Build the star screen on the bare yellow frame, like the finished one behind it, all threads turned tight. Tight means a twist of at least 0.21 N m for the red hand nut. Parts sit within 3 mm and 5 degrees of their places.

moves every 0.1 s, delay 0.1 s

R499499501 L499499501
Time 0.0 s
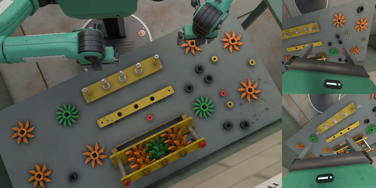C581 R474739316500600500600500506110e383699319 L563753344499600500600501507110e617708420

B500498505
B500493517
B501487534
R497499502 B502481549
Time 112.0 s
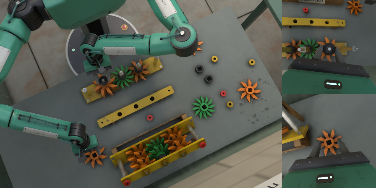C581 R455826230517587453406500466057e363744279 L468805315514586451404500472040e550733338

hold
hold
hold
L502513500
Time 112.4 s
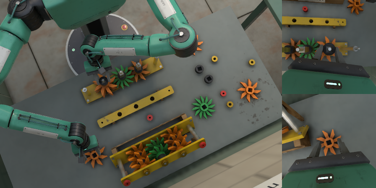C581 R455826229517587453406500466057e363744279 L468806314514586451404500472040e550733337

L502524500
L502523501
L502513501501500500512
L502506500
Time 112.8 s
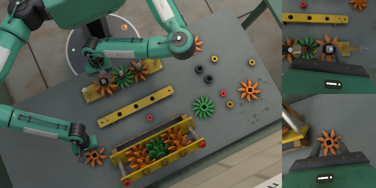C581 R455826229517587453406500466057e363744279 L468814315514586452404500472041e549738336

hold
L501501500
L501498500
L501487500
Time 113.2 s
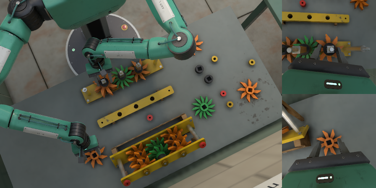C581 R455826229517587453406500466057e363744279 L469814315514587452404500472052e550738336

L501474500
L502460500
L505452499500500500505
L520458499
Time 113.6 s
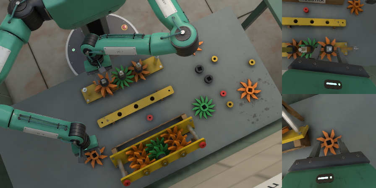C581 R455826229517587453406500466057e363744279 L469798315514587452404500472053e552729340

L537470499
L551485499
L556497500500501500500
L557504502
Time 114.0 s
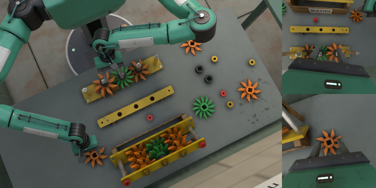C581 R455826230517587453406500466057e363744279 L488790315514587452404500473057e571726353

L556506504
L556508506500501500500
L555510508
L554511511500501499500
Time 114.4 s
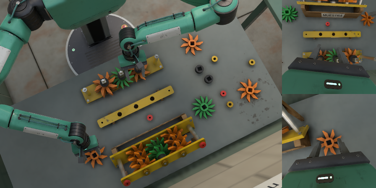C581 R455826230517587453406500466057e363744279 L512793317513587451403500474057e592731374

L553511513500501499500
L552511517e531512563
L550511521501501500500
L548511525
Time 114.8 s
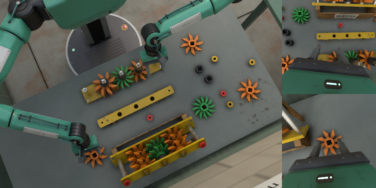C581 R455826230517587453406500466057e363744279 L534798325513587451403500475057e605737401

L545512528500501500500
L544514531500501500500
L542516533
L539519534500501500500
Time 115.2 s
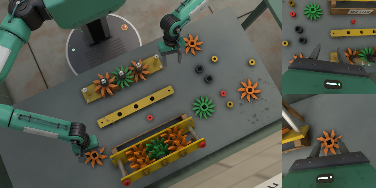C581 R455826230517587453406500466057e363744279 L553803338512587451403500477057e609746433

L536521535
L535522537
L534521537
L533522538501501500500
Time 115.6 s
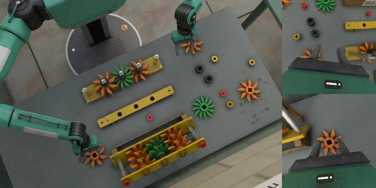C581 R455826230517587453406500466057e363744279 L568812355511586451403500478057e602754464

L531523537e469514561
L524524529
L516525520
L509521510
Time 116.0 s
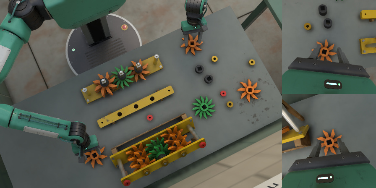C581 R455826230517587453406500466057e363744279 L579822368511586451402500479057e591758484

L505515504
L501508501
hold
hold
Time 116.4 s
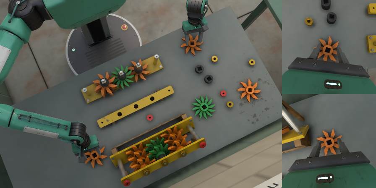C581 R455826230517587453406500466057e363744279 L580826370511587451402500479057e591758485

L500500499
L500501499
L501505501
L501510503
L501513503
